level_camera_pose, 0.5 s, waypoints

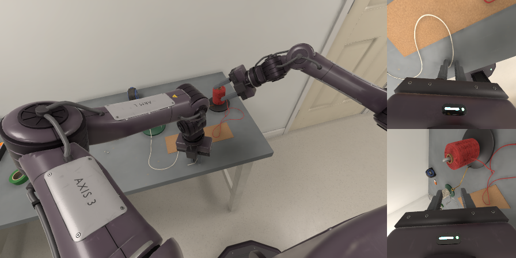R 72 472 576, -78 59 23, 49 79 -36, 45. L -33 592 351, 0 100 0, 97 0 -25, 16. Base. Camera 1425, -6 76 64, 100 7 0
R518618394422559523549579464045 L492648338500600500597500475016 B500500500

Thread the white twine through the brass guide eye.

L491648336500600500573500432016
